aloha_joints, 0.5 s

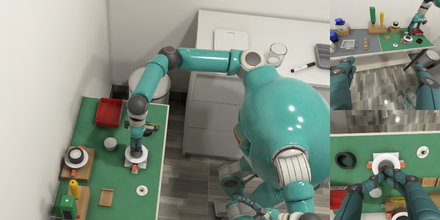R joints 115 39 -66 79 90 -98 -13, 560 -27 887, 0 1 -100, 21 98 1, 0, tips 0 -10 145, 12 7 147, -12 8 146. L joints 12 55 87 139 -66 103 -82, 295 384 1034, 71 -40 -58, -46 -89 5, 126, tips 0 75 145, 12 -74 147, -12 -74 147. Torso joints 366. Base. Camera 673 905 2305, -14 -60 -79, -99 14 6
[0.207, 0.963, 1.524, 2.432, -1.154, 1.799, -1.438, 1.00, 0.000, 0.075, 0.145, 0.012, -0.074, 0.147, -0.012, -0.074, 0.147, 2.003, 0.687, -1.158, 1.387, 1.579, -1.704, -0.220, 0.00, 0.000, -0.010, 0.145, 0.012, 0.007, 0.147, -0.012, 0.008, 0.146, 0.366, 0.000, 0.000, 0.000]

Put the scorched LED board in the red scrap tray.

[0.207, 0.967, 1.527, 2.430, -1.151, 1.798, -1.435, 1.00, 0.000, 0.075, 0.145, 0.012, -0.074, 0.147, -0.012, -0.074, 0.147, 1.982, 0.807, -1.165, 1.375, 1.592, -1.696, -0.491, 0.00, 0.000, -0.008, 0.144, 0.012, 0.004, 0.146, -0.012, 0.007, 0.145, 0.364, 0.000, 0.000, 0.000]
